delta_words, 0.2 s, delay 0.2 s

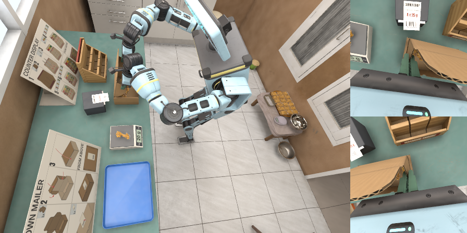R -177 811 807, -30 95 -4, -15 -1 99, 3. L -149 812 602, -30 95 -4, -12 0 99, 3. Base. Camera 987, 16 87 47, 98 -18 0

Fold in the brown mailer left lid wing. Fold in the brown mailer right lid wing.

R right 28 down 25 near 1 tipnear 6 cw 10 tipleft 18 open 1 L right 27 down 24 away 10 tipaway 1 ccw 11 tipleft 19 open 1
